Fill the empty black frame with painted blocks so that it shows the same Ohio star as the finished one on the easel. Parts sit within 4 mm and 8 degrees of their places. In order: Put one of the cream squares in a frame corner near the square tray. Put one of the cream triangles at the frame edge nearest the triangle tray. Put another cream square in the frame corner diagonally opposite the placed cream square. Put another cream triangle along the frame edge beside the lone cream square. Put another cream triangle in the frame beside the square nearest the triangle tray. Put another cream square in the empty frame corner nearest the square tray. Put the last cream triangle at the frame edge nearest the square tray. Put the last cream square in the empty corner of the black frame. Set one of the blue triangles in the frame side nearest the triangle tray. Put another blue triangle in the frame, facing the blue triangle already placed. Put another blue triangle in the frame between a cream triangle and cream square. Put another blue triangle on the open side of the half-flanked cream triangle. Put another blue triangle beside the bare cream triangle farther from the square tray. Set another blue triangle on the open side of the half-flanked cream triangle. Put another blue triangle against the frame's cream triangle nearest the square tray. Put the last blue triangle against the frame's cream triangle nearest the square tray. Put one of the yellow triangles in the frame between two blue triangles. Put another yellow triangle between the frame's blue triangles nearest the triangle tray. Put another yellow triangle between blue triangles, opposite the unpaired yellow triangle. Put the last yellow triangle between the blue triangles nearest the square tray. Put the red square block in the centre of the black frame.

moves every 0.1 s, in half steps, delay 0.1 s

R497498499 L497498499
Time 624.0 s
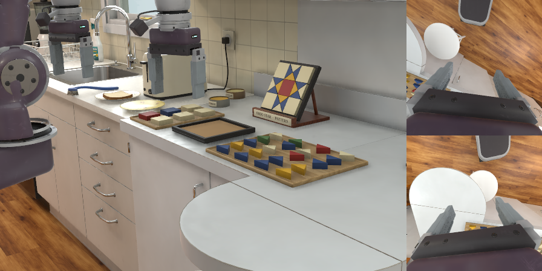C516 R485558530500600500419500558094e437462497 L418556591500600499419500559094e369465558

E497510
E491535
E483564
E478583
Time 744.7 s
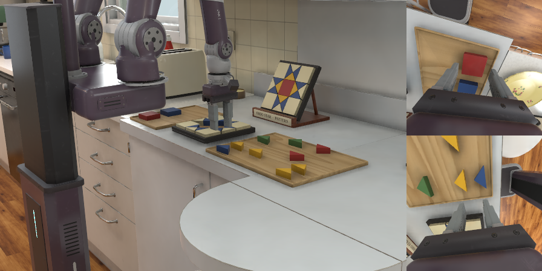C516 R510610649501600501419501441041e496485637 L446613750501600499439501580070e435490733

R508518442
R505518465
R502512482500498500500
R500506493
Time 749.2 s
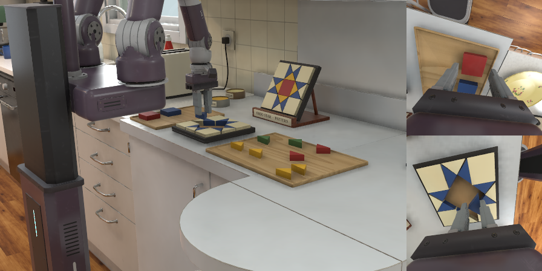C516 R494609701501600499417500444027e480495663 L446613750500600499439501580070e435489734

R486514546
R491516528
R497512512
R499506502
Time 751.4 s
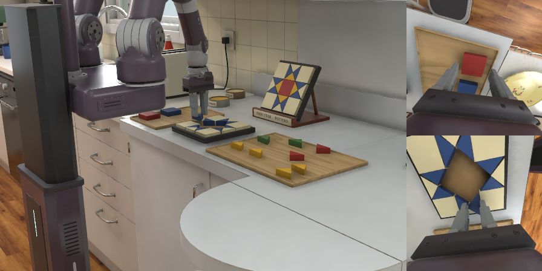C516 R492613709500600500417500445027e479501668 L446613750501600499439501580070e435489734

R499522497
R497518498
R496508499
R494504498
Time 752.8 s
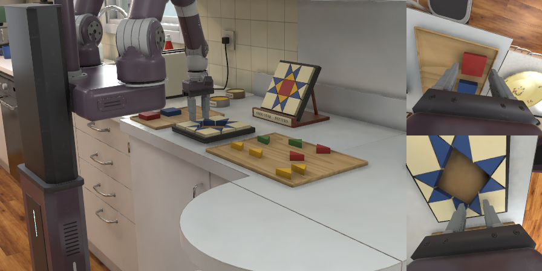C516 R493614706500600500417500445040e480499666 L446613750501600499439501580070e435489734

R535474424
R544484407498502499500
R552492392
R554498382500502500500
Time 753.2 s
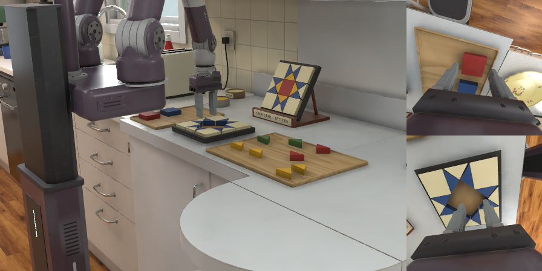C516 R501609690500600500416500446040e486492655 L446613750501600499439501580070e435489734

R555500380
R555498380498502499500
R554498386
R548500397499502497500
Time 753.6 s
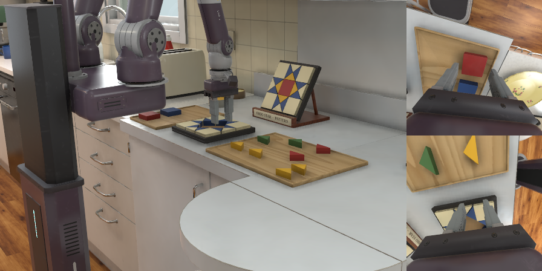C516 R513609666500600501415500447040e494488642 L446613750501600499439501580070e435489734

R540508413
R530514431
R520518453
R512518472
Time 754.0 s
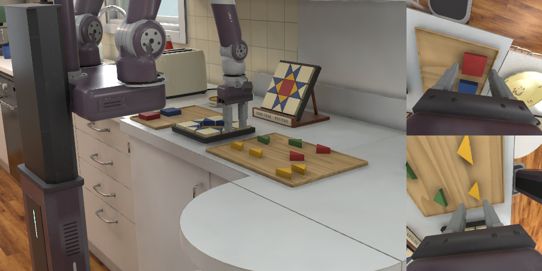C516 R521611649501600501415501447040e500489634 L446613750501600499439501580070e435489734

R506512487
R502506494
hold
hold
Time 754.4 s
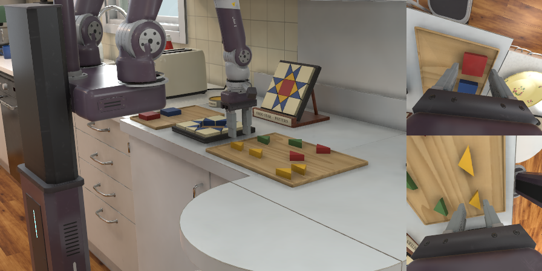C516 R523614647501600501415501447040e502491634 L446613750500600499439501580070e435489734

hold
hold
hold
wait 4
R500512500500502500500
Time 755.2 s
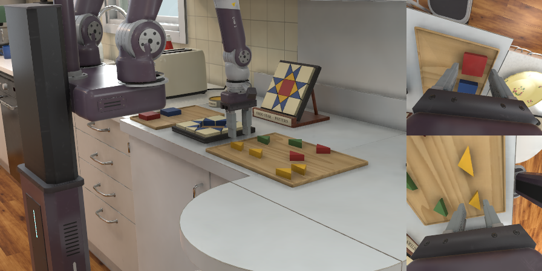C516 R523614647501600500415501447040e502491634 L446613750500600499439501580070e435489734

R499524502
R500526500
R498520499
R498514499
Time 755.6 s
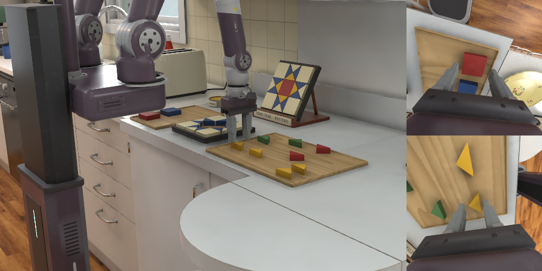C516 R523618647501600500415501448040e504495636 L446613750500600499439501580070e435489734

R498508499
R499502497
hold
hold
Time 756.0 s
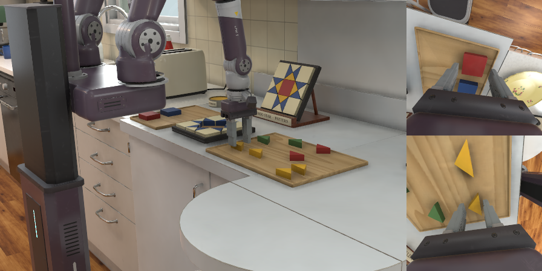C516 R523620647501600500415501448040e505496636 L446613750500600499439501580070e435489734

R498498499500500500484
hold
hold
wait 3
R499486497
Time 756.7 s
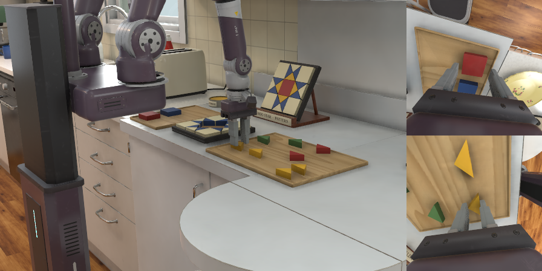C516 R523620647501600500415501448028e505496636 L446613750500600499439501580070e435489734

R500472500
R497458508
R494454520
R491458542
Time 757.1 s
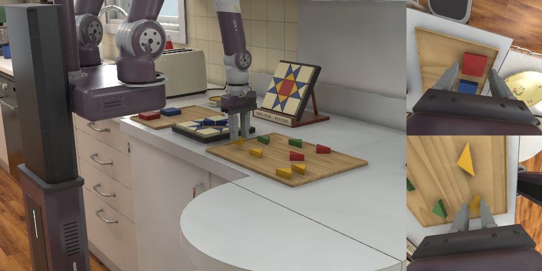C516 R522614648501600500415501448028e501490635 L446613750500600499439501580070e435489734

R488466564500498500500
R483480588
R481494606501498503500
R479500616501496503500
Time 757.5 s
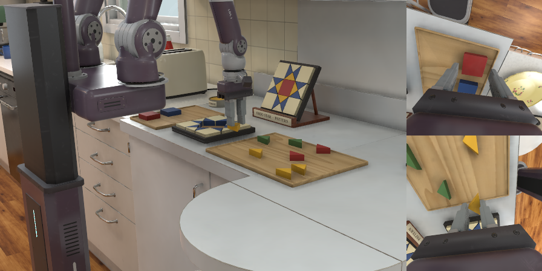C516 R520608664501600500415501447028e495489644 L446613750500600499439501580070e435489734

R477500618
R476500617503498499500
R476500612503498499500
R479502597
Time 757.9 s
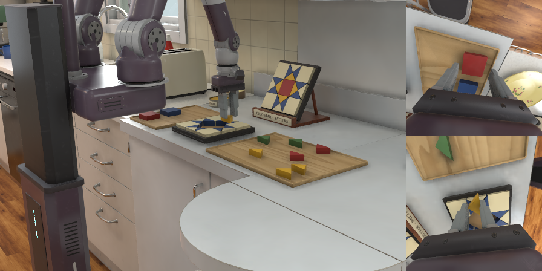C516 R515608689501600499416500445028e491495657 L446613750500600499439501580070e435489734

R486508577503498502500
R491514552
R494518530
R497512512
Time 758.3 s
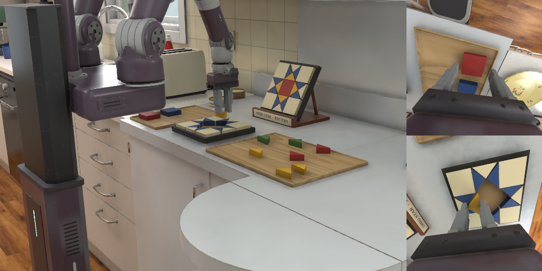C516 R512610704500600500417500445028e490501664 L446613750500600499439501580070e435489734

R498506503
hold
hold
hold
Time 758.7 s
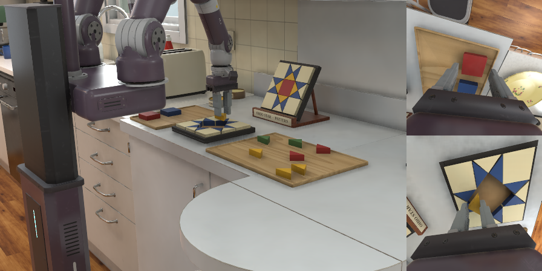C516 R512612705500600500417500445028e490502664 L446613750500600499439501580070e435489734

hold
hold
hold
R501498496
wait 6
R501504496
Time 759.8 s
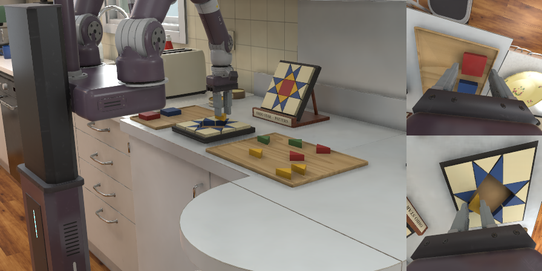C516 R512612705500600500417500445028e490502664 L446613750500600499439501580070e435489734

R501512496
R501520496
R501522498
R501518498
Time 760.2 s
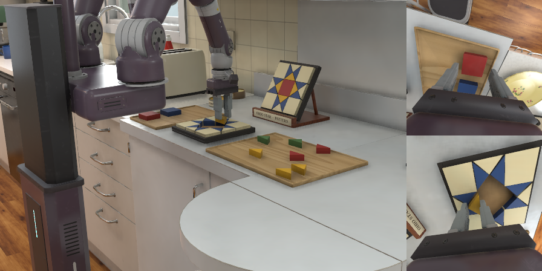C516 R512616704500600500417500445028e491505665 L446613750500600499439501580070e435489734

R503510499
hold
R501500498500498500510
R499500497500498500508
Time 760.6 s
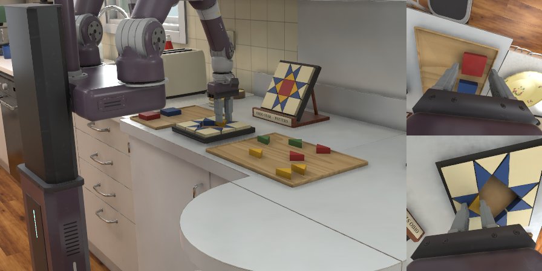C516 R513617705500600500417500444038e491506666 L446613750500600499439501580070e435489734

hold
R499498497
hold
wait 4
R502486489500500500505
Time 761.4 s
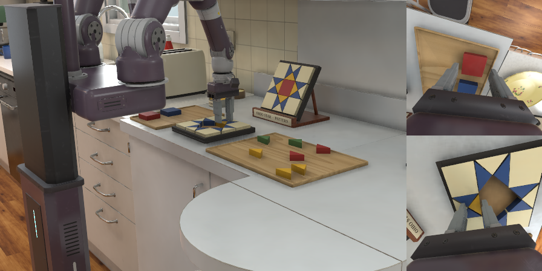C516 R513617705500600500417500444036e491506666 L446613750500600499439501580070e435489734

R506472477
R509464458
R515466440
R522474418
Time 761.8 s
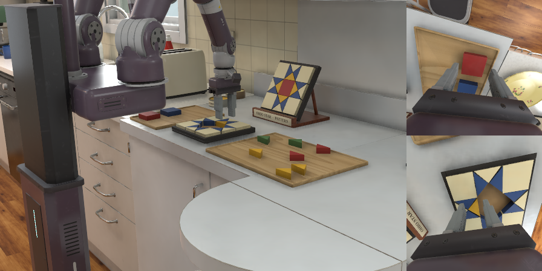C516 R515611697500600500417500444041e492499660 L446613750501600499439501580070e435489734

R530484399
R533492384500498500500
R535498374
R536500370498498499500
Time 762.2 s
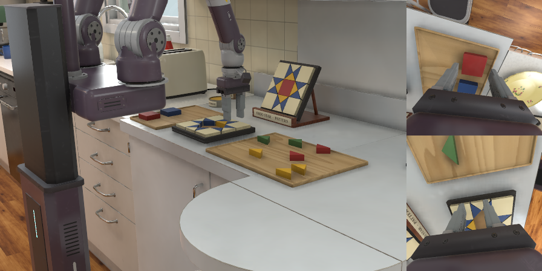C516 R522609674500600501418501443041e497492647 L446613750501600499439501580070e435489734

R536500370
R535498371498498499500
R536498370
R536500370498498499500
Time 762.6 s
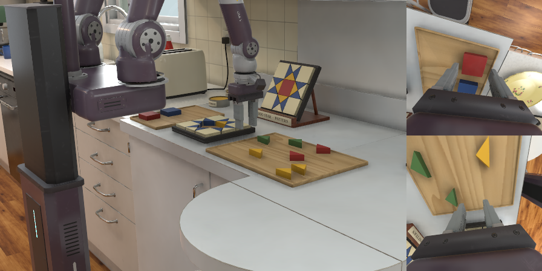C516 R530609647500600501418501442041e503489632 L446613750501600499439501580070e435489734

R538500371
R538498371498498499500
R538498371
R536500370497498498500
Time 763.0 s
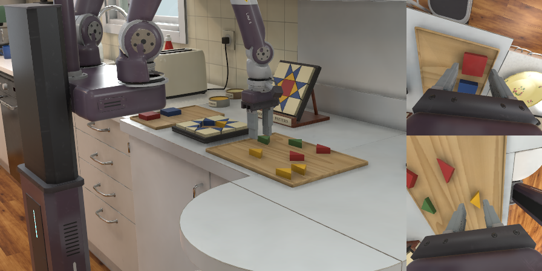C516 R538609621500600502419501441041e509489615 L446613750500600499439501580070e435489734

R535500371
R534498380498498499500
R532500389
R527506407496498499500
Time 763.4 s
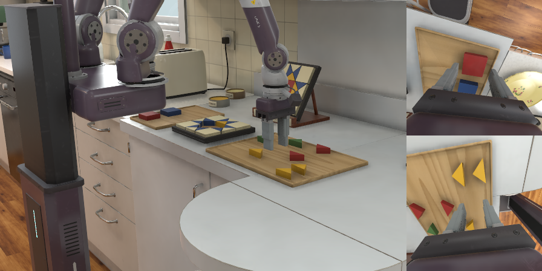C516 R546609596501600502420502440041e512491599 L446613750500600499439501580070e435489734

R518514428
R514516451
R509516470498500499500
R503512485
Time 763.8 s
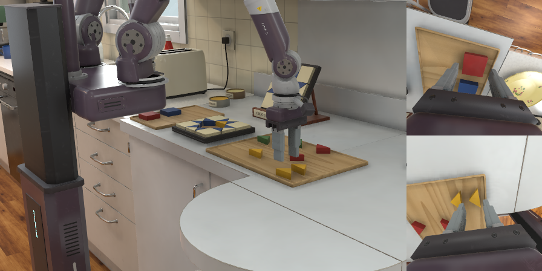C516 R549613585501600501420501440041e515495593 L446613750500600499439501580070e435489734

R499506494
hold
hold
hold
hold
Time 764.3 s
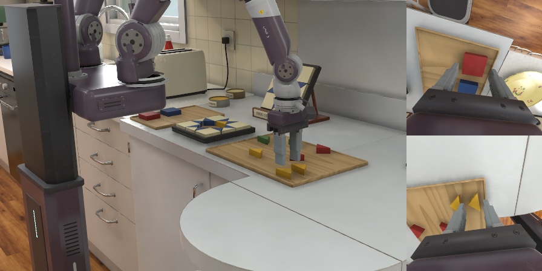C516 R549614584501600500420501440041e515496592 L446613750500600499439501580070e435489734

hold
hold
hold
R496498502
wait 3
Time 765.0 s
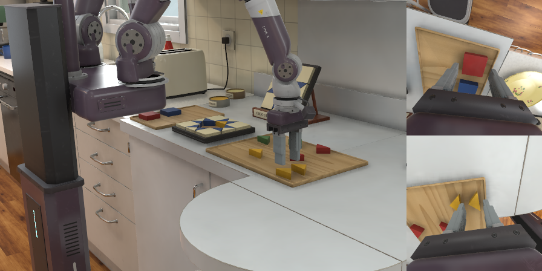C516 R549614584501600500420501440041e515496593 L446613750500600499439501580070e435489734

R498512503
R498524506500498500500
R498526506
R499520502
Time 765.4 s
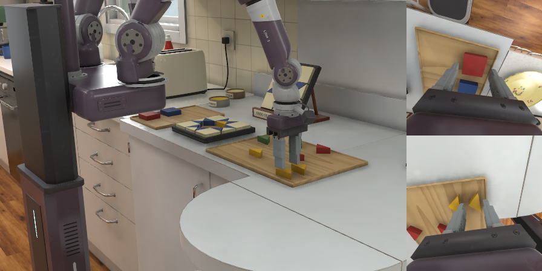C516 R549618585501600500421501439041e517499593 L446613750500600499439501580070e435489734

R498512499
R496506499
R497502501
hold
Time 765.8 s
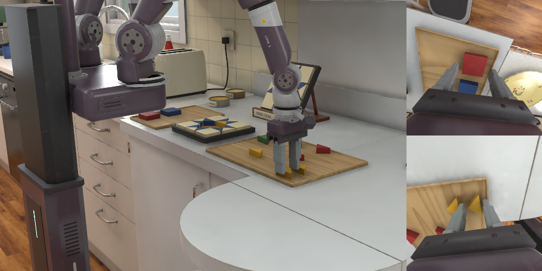C516 R549620585501600500421501439041e518501592 L446613750500600499439501580070e435489734

hold
R498498499501500498483
hold
R498498499500500500500
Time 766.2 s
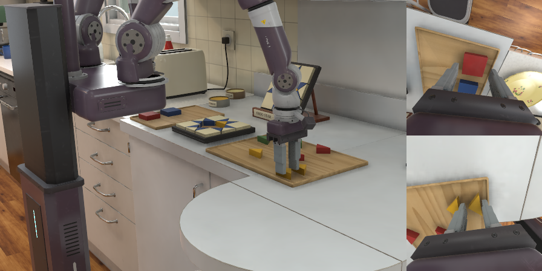C516 R549620585501600501421501439028e518501592 L446613750500600499439501580070e435489734

R497498501
hold
hold
hold
R498484499
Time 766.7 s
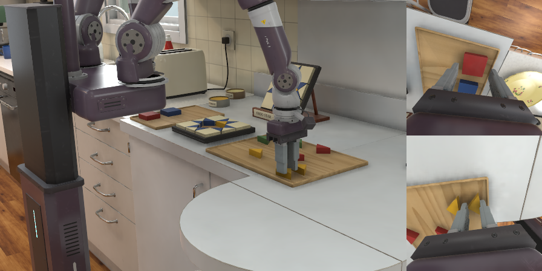C516 R549620585501600500421501439028e518501592 L446613750500600499439501580070e435489734

R497470501
R494458508500504500500
R490454518500508500500
R484456538500516500500
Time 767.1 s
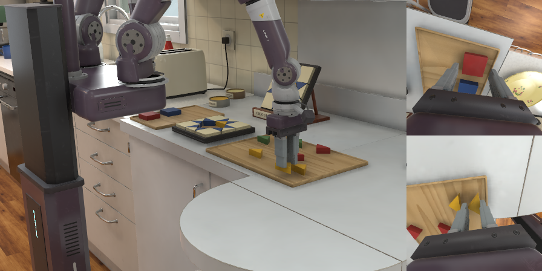C516 R548614586502600500419501441028e514494594 L446613750500600499439501580070e435489734

R477464555502526501500
R468480578502534501500
R463492596502542501500
R456498610502550501500
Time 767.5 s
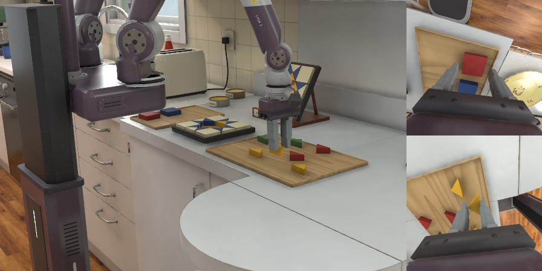C516 R543608600501600500409501458028e510489604 L446613750500600499439501580070e435489734

R453500618502554501500
R451500621502556501500
R450500623502556501500
R451498624503556499500
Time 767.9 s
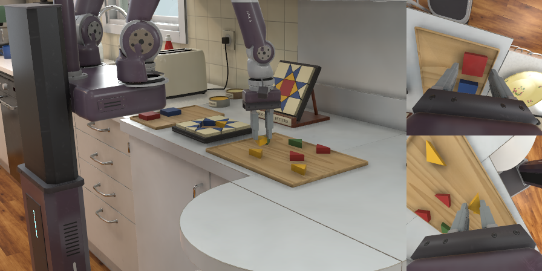C516 R534608624501600499400501497028e505487621 L446613750500600499439501580070e435489734

R451500624504556501500
R451500624503556502500
R451500624503556502500
R451500624503556502500
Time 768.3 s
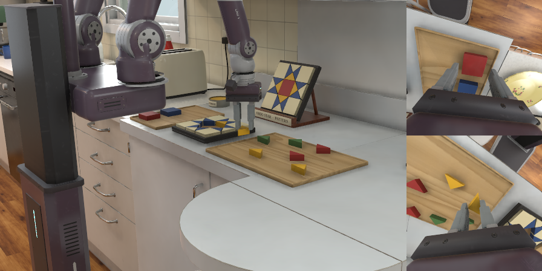C516 R524608651501600499407501537028e499487637 L446613750500600499439501580070e435489734

R452500623503554502500
R455498615503552499500
R459500605503548499500
R466504588502540501500
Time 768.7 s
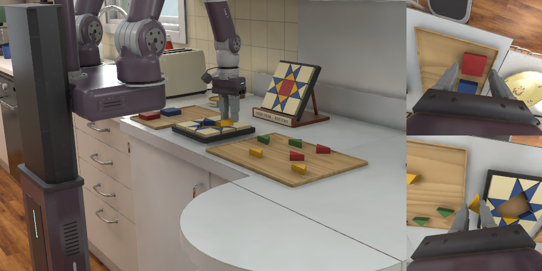C516 R514608675501600499428502569028e492490650 L446613750500600499439501580070e435489734

R474508567503530502500
R482512544503520502500
R489516526502514501500
R495514511
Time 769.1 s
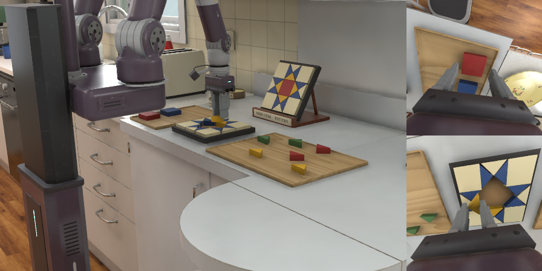C516 R509610689500600500443500582028e490494657 L446613750500600499439501580070e435489734

R498506503
hold
hold
hold
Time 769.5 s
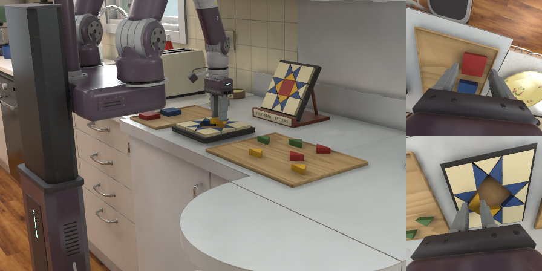C516 R509611690500600500444500583028e490495658 L446613750500600499439501580070e435489734

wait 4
R501500496
hold
hold
hold
R499498497
hold
hold
R499506497
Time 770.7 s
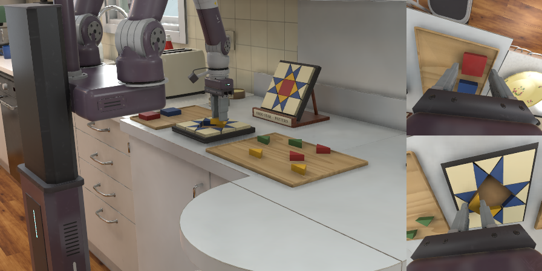C516 R509612689500600500444500583028e490495658 L446613750500600499439501580070e435489734

R499514497
R499520497
R499522497
R501518496
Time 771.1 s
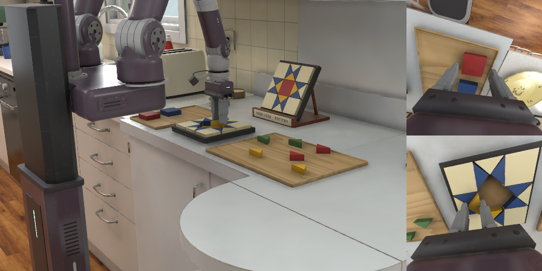C516 R509615689500600500444500583028e491498659 L446613750500600499439501580070e435489734

R503510495
hold
R501502496500500500510
R499500497500500500508
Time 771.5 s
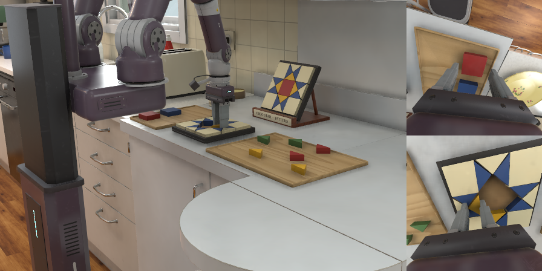C516 R510617689500600500444500583028e492500659 L446613750500600499439501580070e435489734

hold
hold
hold
hold
R502486489501496498505
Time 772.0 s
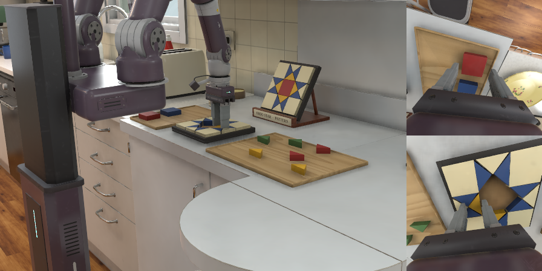C516 R510617689500600500444500583036e492500659 L446613750500600499439501580070e435489734

R507472478501492498500
R516464462500486500500
R526466445500478500500
R536474426500468500500
